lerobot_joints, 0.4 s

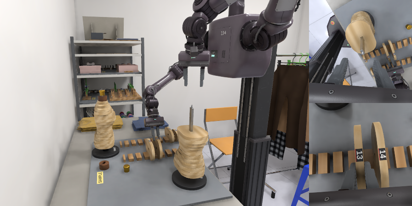R joints 22 48 -51 87 -56 -9 14, 400 -169 107, 2 49 -87, 100 -5 0, 15. L joints -25 136 35 132 -48 39 -132, 349 162 468, -13 -20 -97, 84 -55 0, 49. Torso joints 931. Base. Camera 736 898 580, -28 -93 -23, -96 29 0
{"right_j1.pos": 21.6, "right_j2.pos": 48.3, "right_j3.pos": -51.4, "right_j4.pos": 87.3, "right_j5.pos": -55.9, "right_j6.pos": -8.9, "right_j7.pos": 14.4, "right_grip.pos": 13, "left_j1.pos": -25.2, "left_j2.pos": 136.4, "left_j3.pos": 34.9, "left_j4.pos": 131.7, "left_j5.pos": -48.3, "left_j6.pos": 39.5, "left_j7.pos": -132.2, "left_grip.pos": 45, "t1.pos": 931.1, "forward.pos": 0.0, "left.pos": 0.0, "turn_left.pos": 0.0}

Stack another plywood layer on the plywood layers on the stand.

{"right_j1.pos": 22.8, "right_j2.pos": 51.7, "right_j3.pos": -48.5, "right_j4.pos": 97.7, "right_j5.pos": -60.9, "right_j6.pos": -11.1, "right_j7.pos": 22.9, "right_grip.pos": 0, "left_j1.pos": -25.1, "left_j2.pos": 136.3, "left_j3.pos": 34.8, "left_j4.pos": 131.8, "left_j5.pos": -48.4, "left_j6.pos": 39.5, "left_j7.pos": -132.2, "left_grip.pos": 45, "t1.pos": 931.2, "forward.pos": 0.0, "left.pos": 0.0, "turn_left.pos": 0.0}
